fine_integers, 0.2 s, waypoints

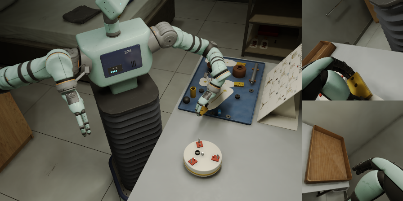R 471 -239 1282, 0 0 -100, 100 0 0, 81, tips 13 -10 103, 18 89 104, 3 90 105. L 301 298 944, -10 -2 -99, -40 92 2, 49, tips 13 -7 105, 17 -68 105, 3 -69 105. Base. Camera 1167 -215 1938, -71 21 -67, 37 92 -10
47094,-23927,128232,22200,22186,12,8060,1260,-1033,10330,1784,8897,10428,338,8962,10529,30125,29784,94418,6266,-29727,25,4916,1269,-672,10470,1710,-6833,10513,338,-6863,10493,0,0,0

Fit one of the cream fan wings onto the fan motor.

47071,-23960,128180,22208,22195,34,8060,1258,-1031,10331,1784,8896,10429,337,8960,10529,33719,27421,94670,9627,-28941,212,3468,1486,-3519,9955,1673,-5047,10218,326,-5794,10280,0,-5,-3
